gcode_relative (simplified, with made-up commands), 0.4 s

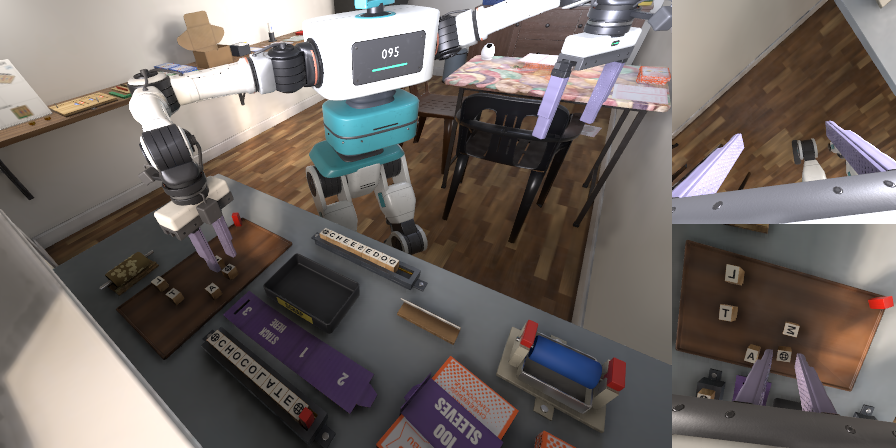R 359 -522 64, 0 1 -100, -61 80 1, 36. L 481 229 228, 0 0 -100, 0 -100 0, 128. Camera 873 -435 526, -71 25 -66, 39 92 -8

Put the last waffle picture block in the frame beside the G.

T1 G91 G1 X0.7 Y1.1 Z-22.6 A0.0 B0.0 C-0.5 S35.8
